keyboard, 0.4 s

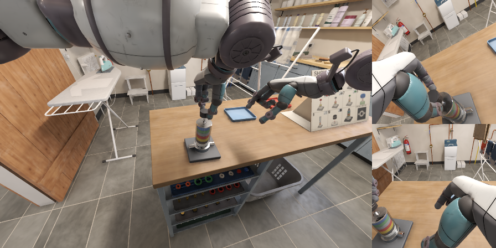R 257 240 394, -57 82 -6, -9 0 100, 49, tips 22 10 153, 21 105 154, 9 54 93. L 69 227 377, -1 100 1, 41 1 -91, 16, tips 22 -33 153, 23 -82 155, 9 -56 78. Base. Camera 1286, 0 60 80, 100 0 0

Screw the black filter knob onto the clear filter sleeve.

L> d1 f7 s2 x14 thumb -1 9 3 index -2 -8 2
